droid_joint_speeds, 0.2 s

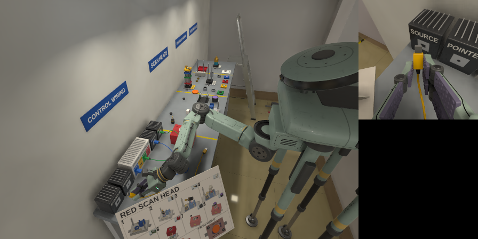R joints 24 98 -86 119 48 -68 -104, 734 355 930, 68 43 -59, 52 -85 -3, 16. Torso joints 602. Base. Camera 376 703 1672, 29 -74 -61, -95 -32 -5

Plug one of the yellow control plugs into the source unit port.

[-0.04, -0.08, -0.15, -0.11, -0.12, 0.20, -0.17, 1.00, 0.000, 0.000, 0.000, 0.00]
